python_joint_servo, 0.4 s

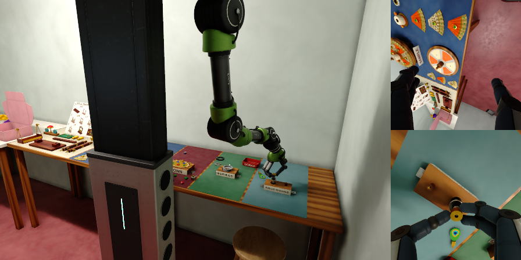R joints 22 2 76 -26 -45 -138, 473 -418 870, -1 0 -100, -63 78 1, 14, tips 0 -16 129, 12 15 130, -12 14 130. L joints 33 -23 128 -28 -111 -35, 281 427 1048, 33 34 -88, -94 6 -33, 126, tips 0 75 145, 12 -74 147, -12 -74 147. Torso joints 834. Base. Camera -689 -454 1441, 89 36 -29, 38 -93 0
right.servo_j([0.387, 0.035, 1.327, -0.453, -0.792, -2.417])
right.gripper.move(0.014)
right.move_thumb(0.000, -0.016, 0.129)
right.move_index(0.012, 0.015, 0.130)
right.move_middle(-0.012, 0.014, 0.130)
left.servo_j([0.578, -0.398, 2.231, -0.495, -1.931, -0.609])
left.gripper.move(0.126)
left.move_thumb(0.000, 0.075, 0.145)
left.move_index(0.012, -0.074, 0.147)
left.move_middle(-0.012, -0.074, 0.147)
torso.move(0.834)
base.move(0.000, 0.000, 0.000)

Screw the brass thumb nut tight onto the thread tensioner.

right.servo_j([0.396, 0.024, 1.339, -0.414, -0.757, -2.484])
right.gripper.move(0.000)
right.move_thumb(0.000, -0.002, 0.121)
right.move_index(0.012, 0.005, 0.125)
right.move_middle(-0.012, 0.004, 0.125)
